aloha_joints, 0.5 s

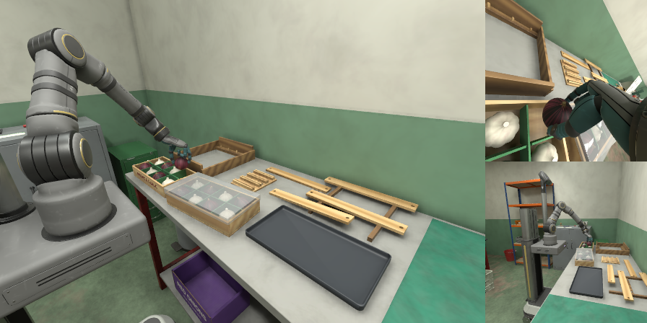R joints -68 31 -29 110 -34 44 111, 430 196 864, 1 0 -100, 72 -69 1, 34, tips 13 6 105, 13 67 105, 5 38 52. Torso joints 522. Base. Camera 43 -596 1204, 62 69 -38, 73 -68 -4
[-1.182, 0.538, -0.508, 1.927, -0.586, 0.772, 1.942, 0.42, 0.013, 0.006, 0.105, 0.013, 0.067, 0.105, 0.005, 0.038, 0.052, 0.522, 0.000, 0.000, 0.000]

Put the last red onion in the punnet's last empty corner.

[-1.181, 0.562, -0.504, 1.925, -0.587, 0.751, 1.953, 0.23, 0.014, 0.019, 0.104, 0.014, 0.055, 0.103, 0.005, 0.038, 0.052, 0.522, 0.000, 0.000, 0.000]
